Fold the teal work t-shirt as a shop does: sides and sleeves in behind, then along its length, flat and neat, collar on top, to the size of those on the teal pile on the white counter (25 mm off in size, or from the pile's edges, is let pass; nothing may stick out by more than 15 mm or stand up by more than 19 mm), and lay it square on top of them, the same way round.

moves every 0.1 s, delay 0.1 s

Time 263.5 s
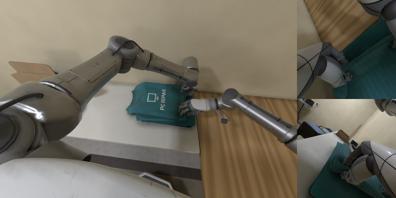C553 R552661345456589510411455509005t517542634i525563635m506563635r489560632e629600265 L557661384461590521409459504005t517458633i524438635m507437635r489442631e476571352 E520553

R508503498t501515494 L508503497t501487496
R508503498500500500500t501515494 L507503498t501487496
R506503498t501515494 L506503498t501487496
Rt501516494 Lt501486495
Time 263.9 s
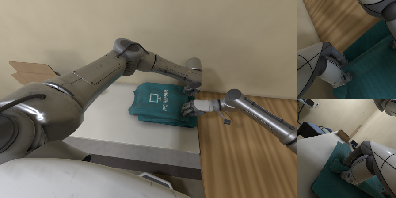C553 R555662345456589510411455509005t517542634i525563635m506563635r489560632e630600264 L560662384461589521409459504005t517459633i524438635m507437635r489442631e480572350 E520553

R501501499t501516494 Lt501486495
Rt501516494 Lt501486495
Rt501516494 L499502499500500500500t501486495
Rt501516494 Lt501486495
Rt501516494 Lt501486495
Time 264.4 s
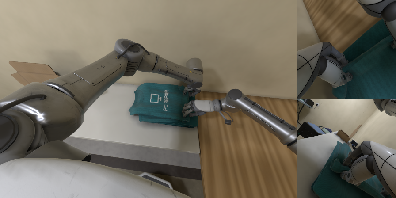C553 R555662345456589510411455509005t517542634i525563635m506563635r489560632e630600264 L560662383460589521409459504005t517459633i524438635m507437635r489442631e481572350 E520553

Rt501516494 Lt501486495
Rt501516494 Lt501486495
Rt501516494 Lt501486495
Rt501516494 Lt501486495
Rt501516494 Lt501486495
Rt501516494 Lt501486495
Rt501516494 Lt501486495
Rt501516494 Lt501486495
Rt501516494 Lt501486495
Rt501516494 Lt501486495
Rt501516494 Lt501486495
Rt501516494 Lt501486495
Rt501516494 Lt501486495
Rt501516494 Lt501486495
Rt501516494 Lt501486495
Rt501516494 Lt501486495
Rt501516494 Lt501486495
Rt501516494 Lt501486495
Rt501516494 Lt501486495
Rt501516494 Lt501486495
Rt501516494 Lt501486495
Rt501516494 Lt501486495
Rt501516494 Lt501486495
Rt501516494 Lt501486495
Rt501516494 Lt501486495
Rt501516494 Lt501486495
Rt501516494 Lt501486495
Rt501516494 Lt501486495
Rt501516494 Lt501486495
Rt501516494 Lt501486495
Rt501516494 Lt501486495
Rt501516494 Lt501486495
Rt501516494 Lt501486495
Rt501516494 Lt501486495
Rt501516494 Lt501486495
Rt501516494 Lt501486495
Rt501516494 Lt501486495
Rt501516494 Lt501486495
Rt501516494 Lt501486495
Rt501516494 Lt501486495
Rt501516494 Lt501486495
Rt501516494 Lt501486495
Rt501516494 Lt501486495
Rt501516494 Lt501486495
Rt501516494 Lt501486495
Rt501516494 Lt501486495
Rt501516494 Lt501486495
Rt501516494 Lt501486495
Rt501516494 Lt501486495
Rt501516494 Lt501486495
Rt501516494 Lt501486495
Rt501516494 Lt501486495
Rt501516494 Lt501486495
Rt501516494 Lt501486495
R500500499t501516494 L499500499t501486495
R500497499t501516494 L499497499t501486495
R500494499t501516494 L499494499t501486495
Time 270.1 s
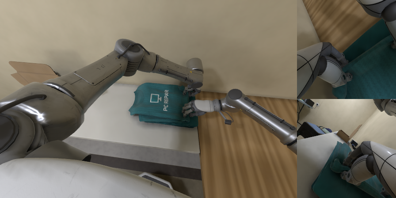C553 R555661344456589510411455509005t517542634i525563635m506563635r489560632e631600264 L560662383460589521409459504005t517459633i524438635m507437635r489442631e480572350 E520553

R499493499t501515494 L499492499t501486495i499508497
R499491499t501515495 L499491499t501486495
R499490499t501515495 L498491499t501486495
R499490499t501514495e502493504 L498490499t501487495
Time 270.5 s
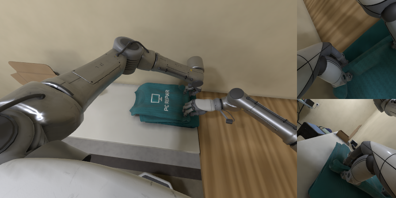C553 R555658344456589510411455509004t517543634i525563635m506563635r489560632e632598263 L560658383461589521409459504004t517458633i524438635m507437635r489442631e479569351 E520553

R499490499t501514495 L499490499t501487495
R500489499t501514494 L500489499t501487495
R501489498t501514494 L500489499t501487495e503492500
R502489498500499500500t501514495 L502488498500499500500t501487495
